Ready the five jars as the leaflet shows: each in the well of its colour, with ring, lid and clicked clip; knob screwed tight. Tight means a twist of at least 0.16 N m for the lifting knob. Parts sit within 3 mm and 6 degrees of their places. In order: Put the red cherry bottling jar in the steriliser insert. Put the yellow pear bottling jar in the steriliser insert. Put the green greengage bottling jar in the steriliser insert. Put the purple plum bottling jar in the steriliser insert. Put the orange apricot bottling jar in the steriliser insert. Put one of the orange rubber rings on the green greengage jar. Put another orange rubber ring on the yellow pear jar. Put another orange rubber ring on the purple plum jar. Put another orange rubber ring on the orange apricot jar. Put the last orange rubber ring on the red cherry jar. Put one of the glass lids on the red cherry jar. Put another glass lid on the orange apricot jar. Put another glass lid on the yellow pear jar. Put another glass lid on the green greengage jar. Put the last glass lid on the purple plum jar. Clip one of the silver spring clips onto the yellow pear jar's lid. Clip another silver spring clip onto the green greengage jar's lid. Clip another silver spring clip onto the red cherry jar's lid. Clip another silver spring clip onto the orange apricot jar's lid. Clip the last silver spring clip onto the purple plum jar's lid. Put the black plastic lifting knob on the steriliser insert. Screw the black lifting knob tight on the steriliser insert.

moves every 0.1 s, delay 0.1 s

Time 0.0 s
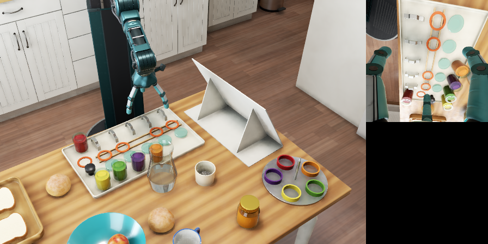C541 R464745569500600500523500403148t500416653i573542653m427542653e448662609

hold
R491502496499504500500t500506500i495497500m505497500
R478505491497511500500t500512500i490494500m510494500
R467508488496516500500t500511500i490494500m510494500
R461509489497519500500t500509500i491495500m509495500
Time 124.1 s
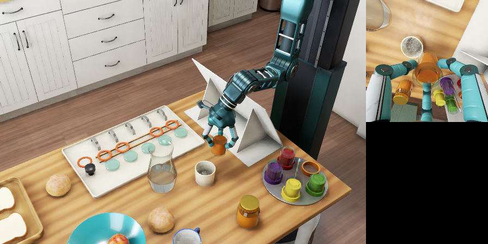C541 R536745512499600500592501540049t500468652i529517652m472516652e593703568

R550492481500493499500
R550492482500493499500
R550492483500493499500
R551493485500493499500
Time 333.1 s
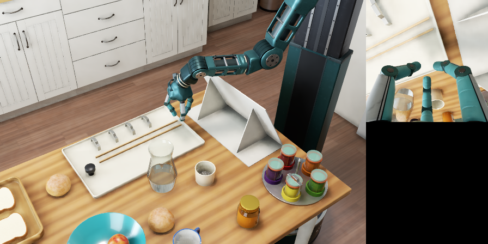C541 R496755564501600499595499469030t500477652i520512652m480512652e578694575

R463500535
R466500533500499501500
R473500527
R481500519
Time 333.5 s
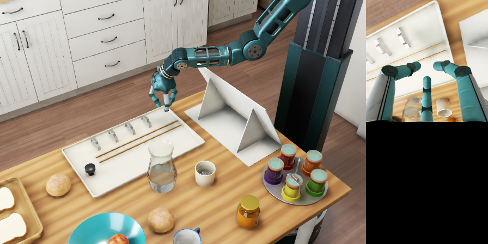C541 R482755576501600500596499470030t500477652i520512652m480512652e564688579

R490500509
R497499503
hold
hold
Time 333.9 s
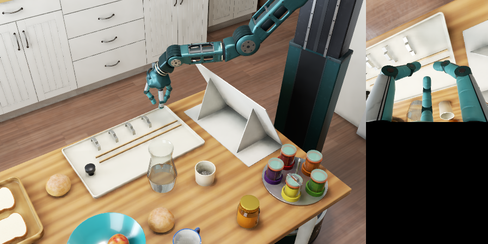C541 R477755581500600499596500471030t500477652i520512652m480512652e558684581

B501500499
B510500492
B525500480
B539499467
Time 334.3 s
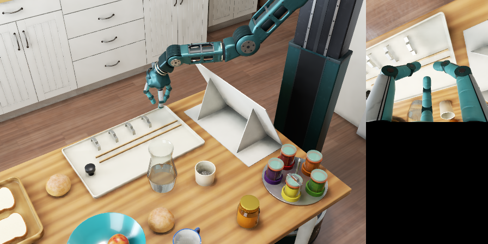C541 R476755581500600499595500470030t500477652i520512652m480512652e557684580

R496503497 B544498459
B541498462
B530499474
R503498503 B514499488
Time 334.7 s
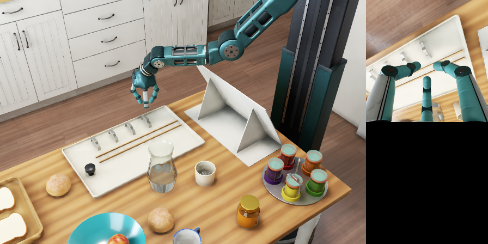C541 R463756582500600500592500461030t500477652i520512652m480512652e544684574

R505496503
hold
hold
hold
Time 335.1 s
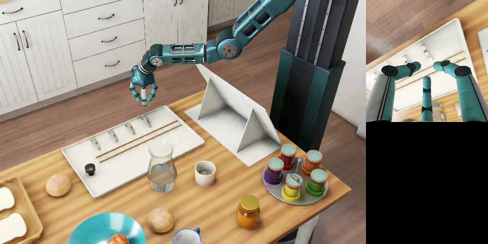C541 R461755584500600499591500459030t500477652i520512652m480512652e541684573

hold
hold
hold
hold
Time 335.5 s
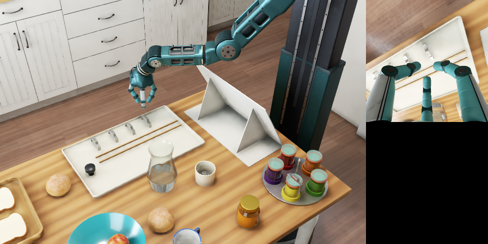C541 R460755583500600500591500460030t500477652i520512652m480512652e541684573

hold
B500500500
R499504499
R499510500e500509500
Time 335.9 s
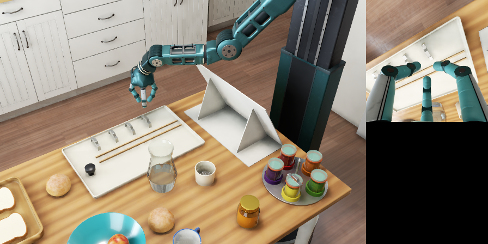C541 R461755583500600500591500460030t500477652i520512652m480512652e541684573

R500517500e500518500
R501523500e500522500
R500524500e499521500
R500521500e500521500
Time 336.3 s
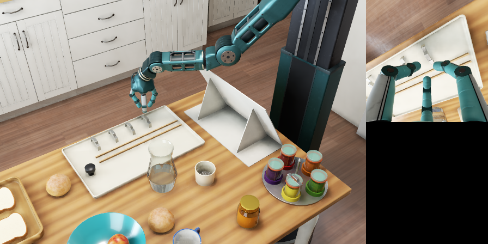C541 R461763583500600500591500460030t500477652i520512652m480512652e541690573

R500515500e502521500
Re501512500
R500501500
hold
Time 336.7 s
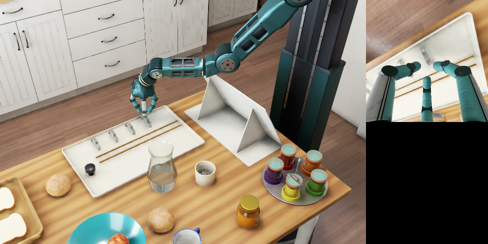C541 R460768583500600500591500459030t500477652i520512652m480512652e542698573

hold
hold
R499510501500501500500
R499519501
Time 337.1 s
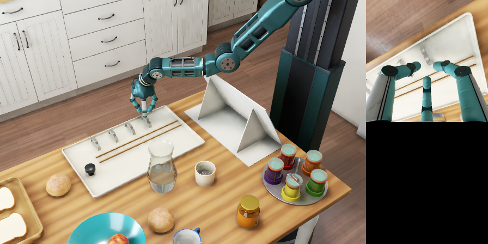C541 R460769583500600500591500459030t500477652i520512652m480512652e541697573

R499521501500501500500
R500518501
R500511500
hold
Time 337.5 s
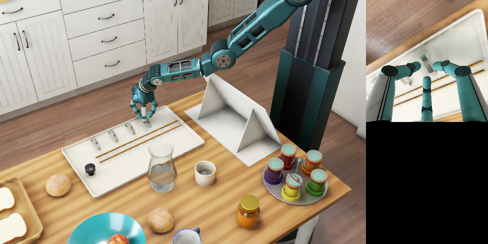C541 R460777584500600500591500458030t500477652i520512652m480512652e537694573

hold
hold
Rt500502500i498499500m502499500
R500501500t500505500i496498500m504498500
hold
